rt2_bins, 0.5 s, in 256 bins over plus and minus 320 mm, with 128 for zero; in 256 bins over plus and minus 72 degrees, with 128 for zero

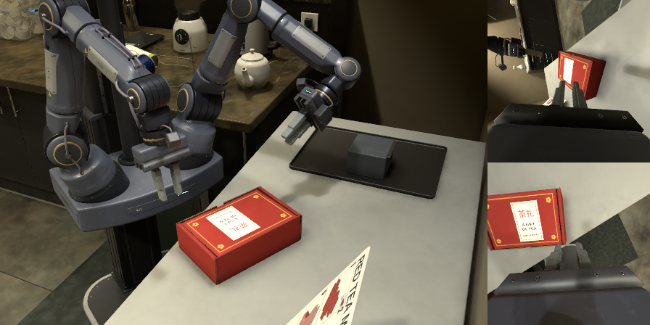R 433 -91 180, 17 1 -98, 4 -100 0, 28. L 433 242 206, 4 -85 -53, -2 53 -85, 14. Base. Camera 1287 -464 796, -71 48 -51, 57 82 -3

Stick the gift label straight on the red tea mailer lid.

0 125 110 136 128 128 128 190 128 128 128 128 128 128 223 128 128 128
